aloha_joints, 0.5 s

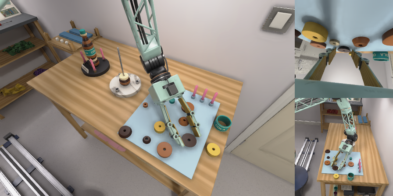R joints 3 60 103 -55 68 163, 651 -284 36, -43 -74 -52, 87 -50 0, 70. Torso joints 151. Camera 365 -294 567, 53 36 -76, 53 -85 -3
[0.045, 1.041, 1.799, -0.960, 1.180, 2.852, 0.40, 0.151]

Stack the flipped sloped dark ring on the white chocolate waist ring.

[0.105, 0.911, 1.882, -0.901, 0.972, 2.758, 0.40, 0.151]
